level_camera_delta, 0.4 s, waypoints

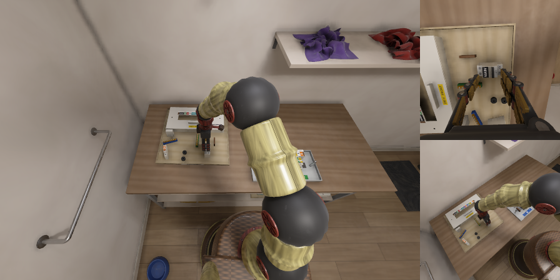R -20 824 506, 0 100 0, -2 0 -100, 56. Base. Camera 1758, 0 84 54, 100 0 0

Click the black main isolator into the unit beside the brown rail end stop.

R500536499500500500500 B500500500
